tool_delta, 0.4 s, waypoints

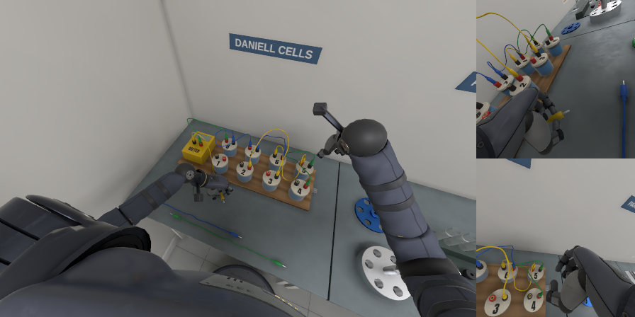R 270 436 356, -18 97 19, 72 0 70, 9, tips 18 30 107, 18 64 108, 6 44 74, -10 40 66, -21 39 60. L -69 715 328, 6 99 -14, -92 0 -38, 2, tips 18 -34 106, 19 -58 108, 7 -44 65, -10 -42 58, -21 -41 53. Base. Camera 752, 0 80 60, 100 0 0

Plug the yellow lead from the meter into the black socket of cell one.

R500500500500500500499t501501500i500500500m500500500r500500500l500500500 L476493437499452484498t500497499i500503498m500500500r500500500l500500500 B500500500
